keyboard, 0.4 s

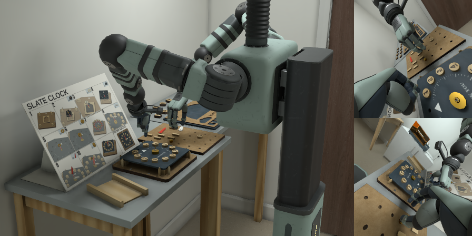R 7 651 1742, 1 100 -1, -65 0 -76, 30, tips 13 17 105, 20 60 105, 5 60 105, -9 33 55. L -112 654 1650, -1 100 0, -15 0 -99, 0, tips 18 -37 67, 15 -40 105, 5 -36 62, -8 -34 55. Base. Camera 741, 0 34 94, 100 0 0

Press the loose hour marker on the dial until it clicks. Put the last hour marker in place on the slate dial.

R> d66 f7 w49 x1 L> f1 w1
